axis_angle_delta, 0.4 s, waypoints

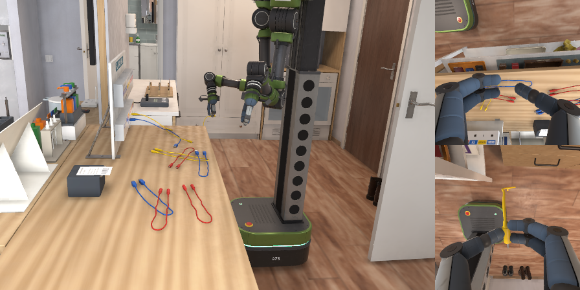R 351 -241 814, -3 -1 -100, 12 -99 0, 5, tips 0 -13 129, 12 8 131, -12 10 131. L 313 580 994, 17 -3 -99, 17 99 0, 21, tips 0 19 129, 12 -18 130, -12 -18 130. Base. Camera 649 2165 1429, -13 -94 -31, -99 13 5

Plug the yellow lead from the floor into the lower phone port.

right position: 0.0 0.0 1.0; gripper: 0.0; thumb: 0.0 0.6 -0.3; index: 0.0 -0.6 -0.3; middle: 0.0 -0.5 -0.3
left position: 0.0 0.0 1.0; gripper: 2.1; thumb: 0.0 0.0 0.0; index: 0.0 0.0 0.0; middle: 0.0 0.0 0.0
base: 0.0 0.0 0.0
